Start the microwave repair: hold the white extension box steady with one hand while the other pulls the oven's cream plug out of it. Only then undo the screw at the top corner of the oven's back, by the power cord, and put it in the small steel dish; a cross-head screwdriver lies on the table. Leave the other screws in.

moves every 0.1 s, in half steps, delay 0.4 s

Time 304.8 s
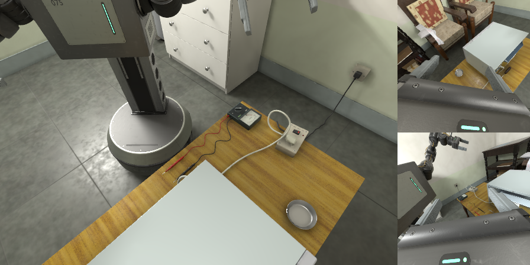C554 R375582334597508524523507403110e275599371 L533555351511551415408538511110e552540460

hold
L505504503
L510512506501502503500
L523526513502506505500
L537542521502510505500
L549558528502514508500
L557568533504514509500
L563572536506516510500
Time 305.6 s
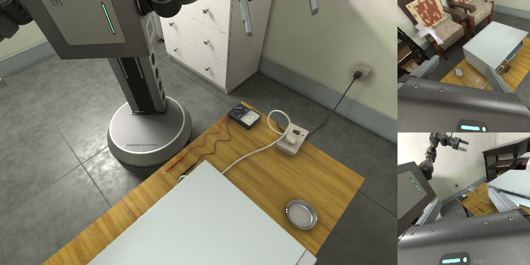C554 R374582334597508524523507403110e275599371 L536557352508552415408536513110e553545462

L562574537505516512500
L563576538505516512500
L563576538505516512500
L564574537506516510500
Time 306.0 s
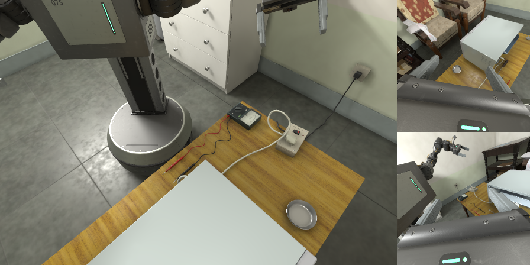C554 R375582334597508524523507403110e275599371 L546569357498554416407531522110e552556470

L563572536504516509500
L563574538506514510500
L563574538505514512500
L563574538505516512500
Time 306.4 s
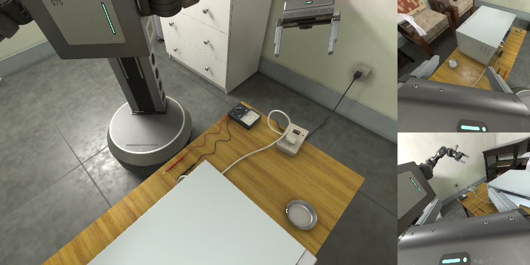C554 R375582334597508524523507403110e275599371 L561586366481556419409521536110e549563479

L563574536504516509500
L564572537504516509500
L564572537505516512500
L559566534506514510500
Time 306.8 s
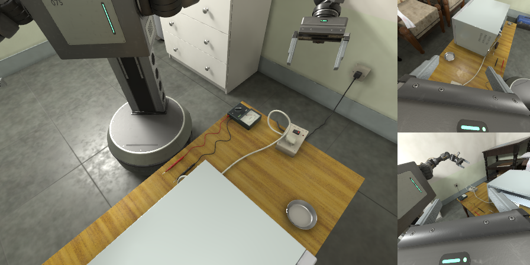C554 R375582334597508524523507403110e275599371 L573600373469556423412513545110e550562477

L552560530504512509500
L540546523503510506500
L526532515502506504500
L512516507
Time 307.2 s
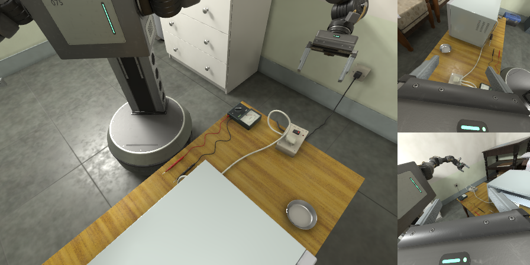C554 R375582334597508524523507403110e275599371 L586615380455555429417505556110e555560464

L503504502
L500500500500500500500
hold
hold
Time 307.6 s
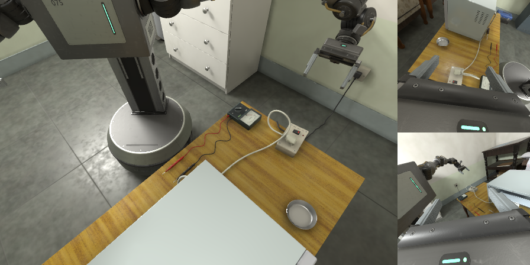C554 R375582334597508524523507403110e275599371 L594624385449554434421500561110e559563448

L500500500
R499506502e500506500 L500506500e500506491
R499516502e500516500 L500516500e500518491
R500528500e500528500 L501526498e499528497
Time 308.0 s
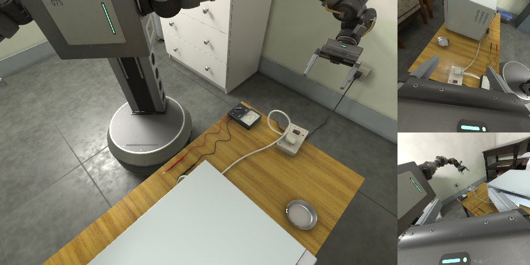C554 R375582334597508524523507403110e275599371 L594625385449554434421500561110e559564447

R500538500e500536500 L500536500e500536500
R500546500e499540502 L499544502e501542498
R500546500e499542502 L498546499e501544498
R498544499e500542500 L498546499e501544498
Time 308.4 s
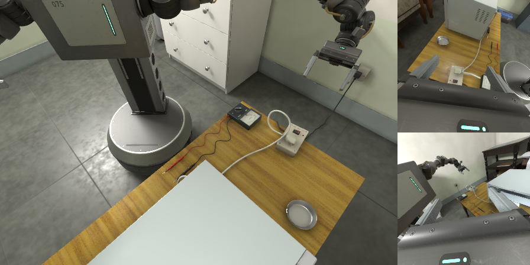C554 R375586334597508524523507403110e275602371 L594628385449554434421500561110e559567446

R498542499e500542500 L500542500e500542500
R500542500e500542500 L500540500e500540500
R500538500e500540500 L500538500e500538500
R500536500e500538500 L500538500e500538500
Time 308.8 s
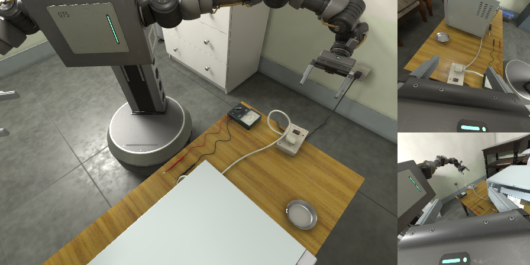C554 R374595334597508524523507403110e275611372 L594638385449554434421500561110e560576445

R500536500e500538500 L500536500e500538500
R500540500e500540500 L500540500e500540500
R500540500e500540500 L499540502e500540500
R500538500e500540500 L500538500e500538500
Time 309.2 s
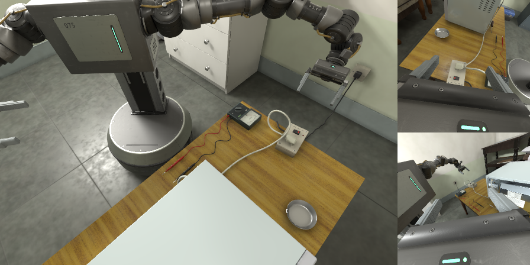C554 R374603334597508524523507403110e275618372 L594645385449554434421500561110e560583445

R499540502e500540500 L500540500e500540500
R500538500e500538500 L500538500e500538500
R500536500e500538500 L500536500e500536500
R500534500e500536500 L500534500e499534502
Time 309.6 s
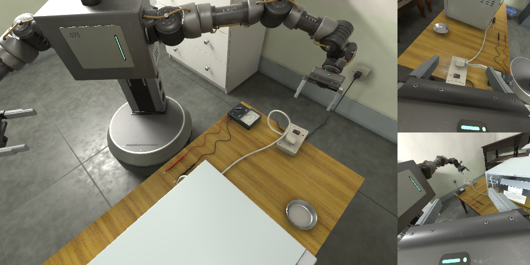C554 R375611334597508524523507403110e275626372 L594653385449554434421500561110e560591445

R500536500e500536500 L500536500e500536500
R500538500e498536499 L500536500e500536500
R500538500e497538501 L500538500e500538500
R499538502e500540500 L499538502e500538500
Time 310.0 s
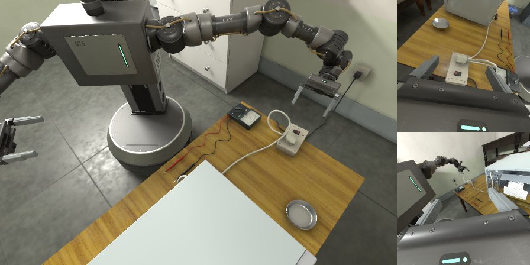C554 R375619334597508524523507403110e275634372 L594662385449554434421500561110e560599445

R499536502e500540500 L499536502e500536500
R500534500e500536500 L500534500e500534500
R500530500e499532497 L500528500e499532502
R500520500e499528497 L500520500e498524503
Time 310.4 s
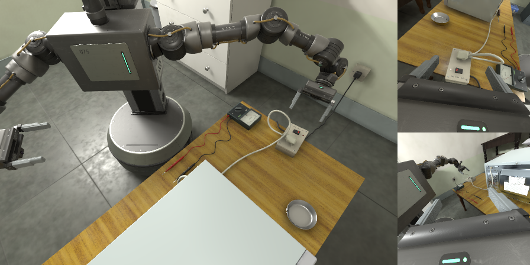C554 R375627334597508524523507403110e275642372 L594670385449554434421500561110e560607446

hold
hold
hold
hold
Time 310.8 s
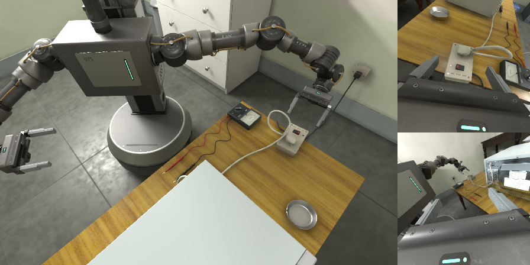C554 R375634334597508524523508403110e275650372 L594676385449554434421500561110e559615446

hold
hold
L496506495
L493514489500502500500
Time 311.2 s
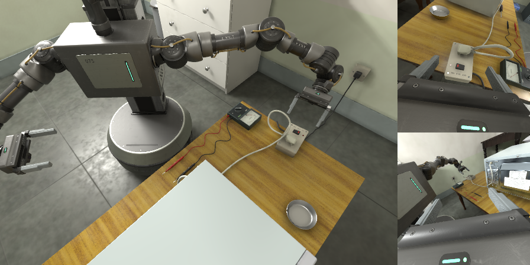C554 R375634334597508524523507403110e275651371 L594677385449554434421500561110e559616446

L488528481
L484540475
L480546470e500528500
L481546469e500528500
L483538474
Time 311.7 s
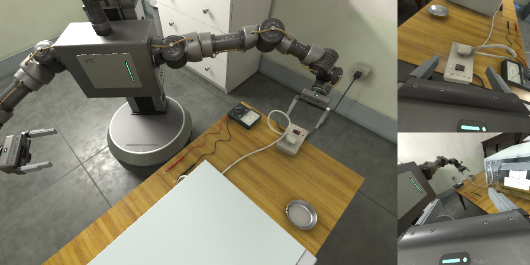C554 R375634334597508524523507403110e275651371 L593679383448554434421500562110e559617446

L485532478
L487526483
L489520487
L493514492
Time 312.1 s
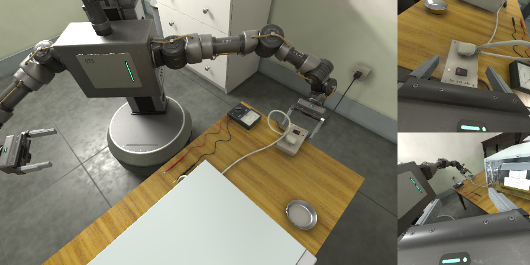C554 R375634334597508524523507403110e275651371 L589689377448554434421500562110e560624445

L496508495
L499504497
L500502500
hold
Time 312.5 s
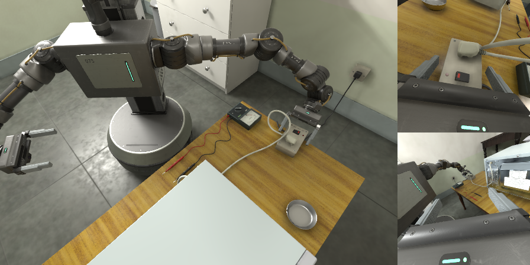C554 R375634334597508524523507403110e275651371 L587693374448554434421500562110e560626445

L500500500500502500460
L500500500500502500460
L500500500500500500460
L500498500500500500460
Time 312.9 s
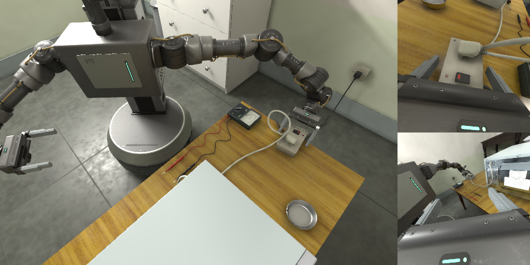C554 R375634334597508524523507403110e275651371 L586694373448554434421500562110e560627444

L500498500500500500460
L500498500500500500490
L500498500500500500490
L500498500500500500490
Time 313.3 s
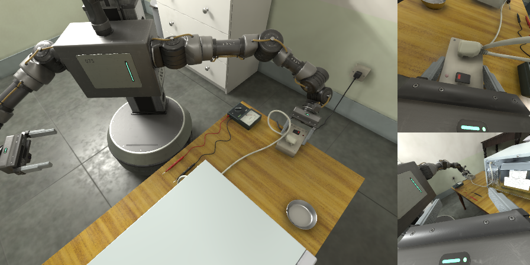C554 R375634334597508524523507403110e275651371 L586694373448554434422500562084e560627444

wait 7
L497496501
hold
hold
hold
hold
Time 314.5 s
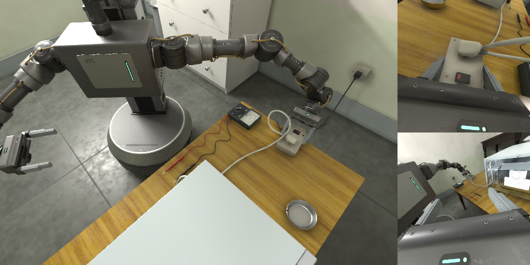C554 R375634334597508524523507403110e275651371 L586694373448555435422500562083e560627444

L500490500
L500480500
L500464500
L497450501498502499500
L495444502500508496500
L490448501502516492500
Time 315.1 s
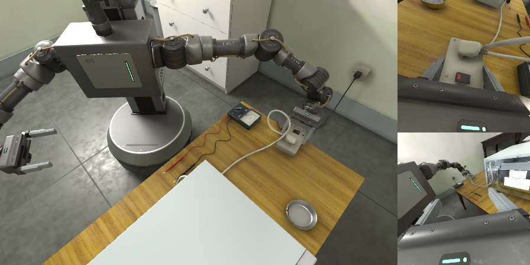C554 R375634334597508524523507403110e275651371 L586694373448555435422500562083e560626444

L487458499503520490500
L483466497501524489500
L483470497501526487500
L480470498502530485500
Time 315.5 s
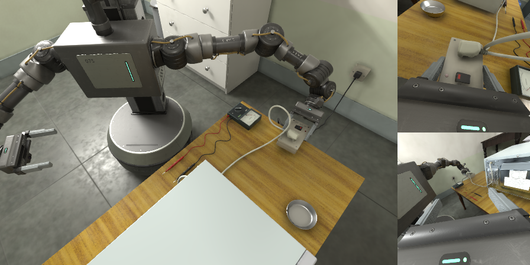C554 R375634334597508524523507403110e275651371 L586685374447556436423501564083e560620445

L479466497503532483500
L476464498504532484500
L471464498504532484500
L468462496504534481500
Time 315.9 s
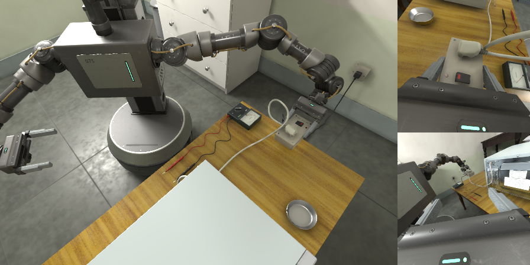C554 R375634334597508524523507403110e275651371 L583678373443562446436506576083e559610440

L466460495504534481500
L465458496503534483500
L464460495503532483500
L459462495504532481500e457424462
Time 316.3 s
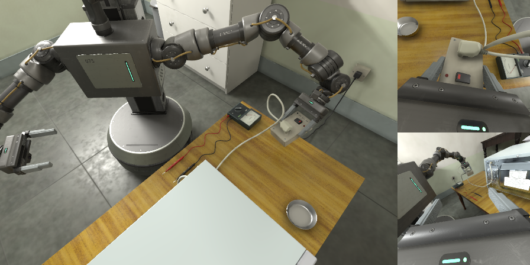C554 R375634334597508524523507403110e275651371 L578671372440571463457511590083e556597433

L453466494505534482500e451424456
L447470493504534484500e448430454
L441476490503534483500e445434455
L437480489504532481500e441438455
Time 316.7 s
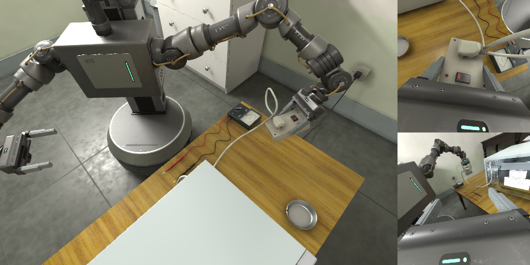C554 R375634334597508524523507403110e275651371 L570664371443579479482513597083e550582426

L438480488503532483500
L444480489504530484500
L457484491504524489500
L470488497502516492500
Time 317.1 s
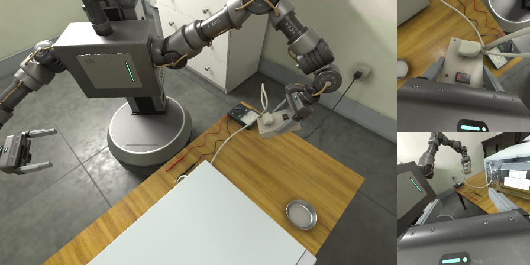C554 R375634334597508524523507403110e275651371 L557658369452588496512511599083e536564415

L483492497500510496500
L494494499
hold
L499498502
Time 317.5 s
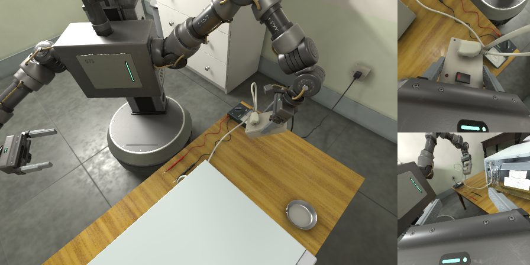C554 R375634334597508524523507403110e275651371 L547655367461592506530506595083e527557409

hold
L500496500501500498500
hold
hold
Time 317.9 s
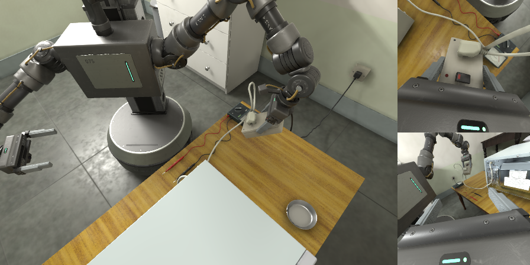C554 R375634334597508524523507403110e275651371 L545655367463593508534506594083e524555407

hold
hold
hold
hold
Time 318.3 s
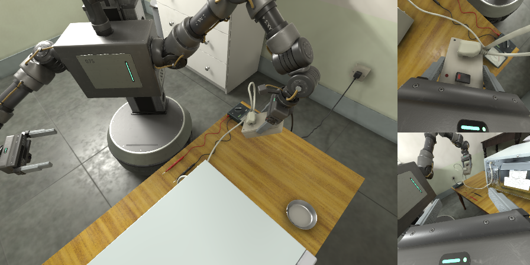C554 R375634334597508524523507403110e275651371 L545655367464593508534505594083e524555407

R508498502496500500500 L496494500
R520496505490500501496 L492490498498502499500
R537492507483498502500 L485486494496504495500
R553488512476498502491 L477482487494506494500
R568486513469498503500 L468476484492508493500e487480523
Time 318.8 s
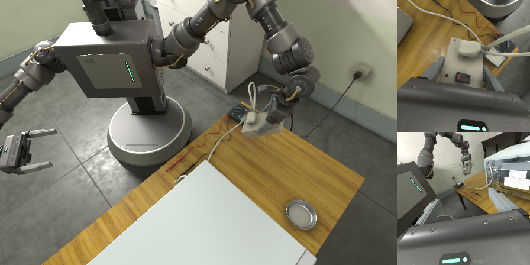C554 R375634334597509524523506403110e275651371 L545655367464593508534505594083e524555407

R576484516463498504496 L462472481491510492500e495482536
R581484516461496503500 L458468481489510491500e494482543
R581484516463496504496 L455466479489510491500e493484540
R579484515463498504500 L454464476488512489500e494486538
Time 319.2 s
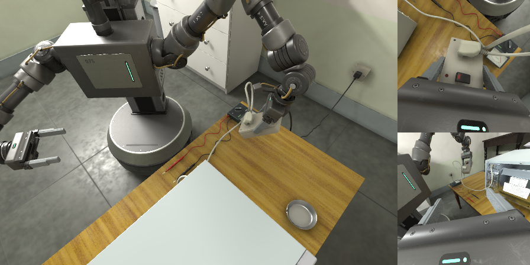C554 R386632336596514523525491404101e280649366 L540652364467594505538508592083e521551410

R579482515461498503495 L454464476488512489500e495488534
R579482515461498503500 L454464476487512490500e494490531
R581484516463498504496 L452464475487512490500e494492527
R579484515463498504500 L451464477487512490500e493492524
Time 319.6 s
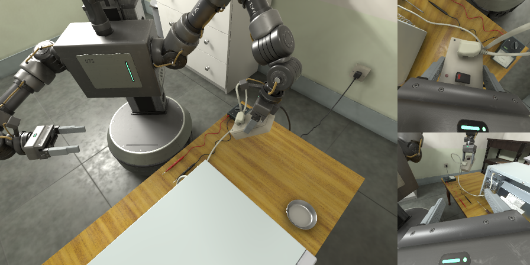C554 R403629339595524520528465410093e291643357 L531646360474597499546513588083e520548418

R579482515463498504496 L451464477487510490500e494494519
R579482515464498503500 L454464476487510490500e496496516
R579482515464496503495 L454466476487512490500e503500511
R580482513463496504500 L452466475487512490500e509506508
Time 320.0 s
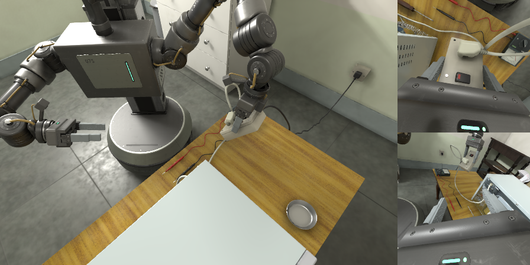C554 R421625342594532515531443424084e304634350 L521639355481598492554518582083e519546424

R580482513463498504496 L451466477487512490500e511508504
R579482515461498503500 L453464478487512490500e510508499
R577482514461498503495 L454464476488512489500e508506493
R580480513461498503500 L454466476488510489500e504504489
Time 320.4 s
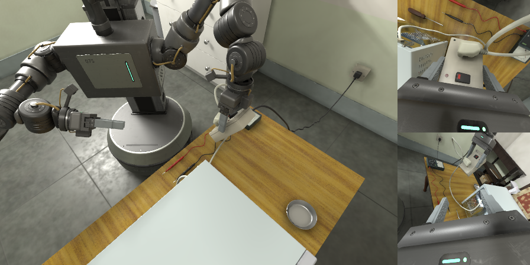C554 R436622345593537509534428440075e315627346 L512633350487598484561521577083e519546427

R578480512464498503497 L459470479489510491500e500502488
R573482514467498502500 L466472483490510494500e501502489
R560484511471498502500 L472478489492508493500e504504489
R544488507478498502500 L480484491494504494500e504504489
